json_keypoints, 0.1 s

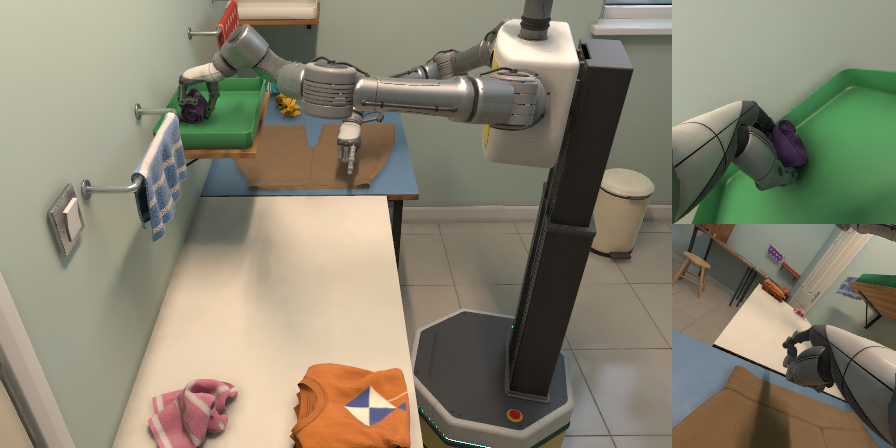R 530 -183 57, 0 31 -95, -1 95 31, 0, tips 27 85 102, 31 119 131, 5 43 70, -11 41 63. L 855 171 377, 22 4 -98, -96 -16 -22, 23, tips 14 -23 134, 16 -78 136, 6 -47 81, -11 -43 71. Base. Camera 167 1436 984, 20 -80 -57, -97 -24 -1
{"right": {"points": [529.7, -220.3, 171.2, 529.8, -192.0, 54.2, 529.7, -173.0, 60.5], "thumb": [27.2, 85.2, 101.7], "index": [30.9, 118.9, 131.2], "middle": [5.4, 43.4, 70.3], "ring": [-10.6, 40.7, 63.4]}, "left": {"points": [828.4, 166.2, 493.8, 833.8, 167.2, 372.0, 875.4, 174.1, 381.5], "thumb": [14.0, -22.8, 134.2], "index": [16.3, -77.8, 135.6], "middle": [6.4, -46.8, 80.7], "ring": [-10.7, -43.2, 71.0]}, "base": [0.0, 0.0, 0.000]}

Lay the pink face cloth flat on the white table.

{"right": {"points": [529.7, -220.1, 171.2, 529.9, -191.8, 54.2, 529.8, -172.8, 60.5], "thumb": [27.6, 85.8, 101.9], "index": [30.8, 118.2, 130.6], "middle": [5.5, 43.2, 69.0], "ring": [-10.5, 40.7, 63.9]}, "left": {"points": [827.6, 165.7, 495.2, 833.0, 167.1, 373.3, 875.0, 174.1, 383.1], "thumb": [13.8, -21.4, 134.2], "index": [16.2, -78.6, 135.6], "middle": [6.6, -47.6, 81.2], "ring": [-10.8, -43.3, 70.8]}, "base": [0.1, 0.0, 0.000]}
